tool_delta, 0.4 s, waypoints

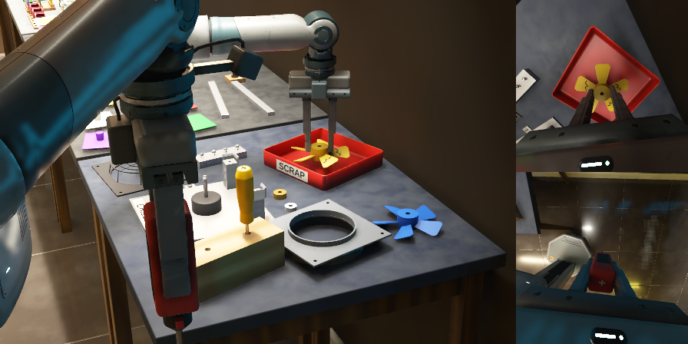R -96 420 685, 1 100 0, 23 0 -97, 42. L 112 724 1685, 0 100 0, 100 0 -9, 38. Base. Camera 777, -1 42 91, 100 3 0

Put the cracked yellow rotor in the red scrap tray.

R500500499500500500490 L500499519500500500490 B500500500
